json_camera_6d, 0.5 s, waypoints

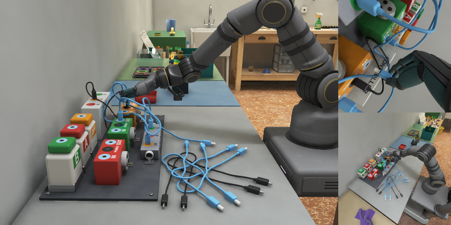R -139 -58 1017, -81 16 57, -51 28 -81, 7, tips 12 29 105, 17 50 106, 4 48 106. Base. Camera 415, 0 -94 -33
{"arm": {"position": [-0.139, -0.058, 1.017], "rotation": [0.295, 0.945, 0.145, -0.513, 0.284, -0.810], "gripper": 0.007, "thumb": [0.012, 0.029, 0.105], "index": [0.017, 0.050, 0.106], "middle": [0.004, 0.048, 0.106]}, "base": [0.000, 0.000, 0.000]}

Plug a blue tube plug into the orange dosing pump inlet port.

{"arm": {"position": [-0.138, -0.046, 1.022], "rotation": [0.230, 0.964, 0.133, -0.510, 0.236, -0.827], "gripper": 0.000, "thumb": [0.014, 0.042, 0.100], "index": [0.017, 0.041, 0.103], "middle": [0.004, 0.043, 0.103]}, "base": [0.000, 0.000, 0.000]}
